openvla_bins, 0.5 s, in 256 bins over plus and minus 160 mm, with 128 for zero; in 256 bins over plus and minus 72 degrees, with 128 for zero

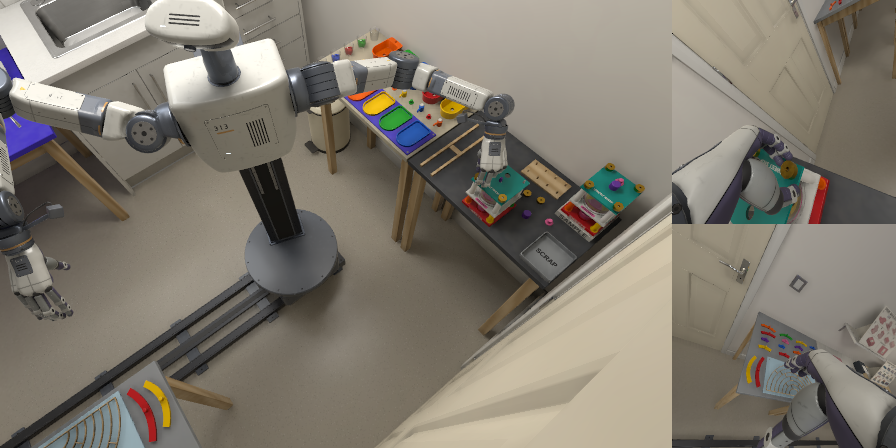R -620 149 950, 6 47 88, 30 83 -46, 96, tips 15 -12 123, 21 106 124, 4 106 125, -13 107 122, -28 104 102. L 455 -152 1310, 5 46 89, 6 -89 46, 33, tips 15 -21 124, 25 -69 126, 6 -69 126, -10 -43 58, -22 -41 52. Base. Camera 1276, -6 -47 -88

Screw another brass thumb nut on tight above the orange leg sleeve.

128 128 128 128 128 128 255 128 128 128 128 128 128 128 128 128 128 128 128 128 128 128 128 127 129 123 83 42 87 128 127 128 127 130 128 128 128 128 128 130 132 128 129 131 128 128 128
